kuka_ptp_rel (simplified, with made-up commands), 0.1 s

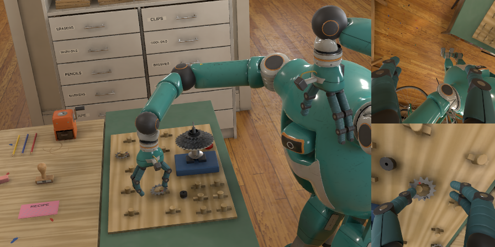R joints 86 62 -66 92 84 -84 48, 542 -239 50, 3 0 -100, 100 1 3, 68, tips 0 -43 146, 12 42 147, -12 42 147. L joints 29 137 28 96 -36 112 -56, 302 320 470, 0 0 -100, 0 -100 0, 126, tips 0 75 145, 12 -74 147, -12 -74 147. Torso joints 436. Base. Camera 1024 1226 1092, -34 -81 -47, -90 42 -7

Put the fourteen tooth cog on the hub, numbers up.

R: PTP_REL {A1 -0.15, A2 0.09, A3 -0.02, A4 0.38, A5 -0.10, A6 0.10, A7 0.27}
R: GRIP(67.8)
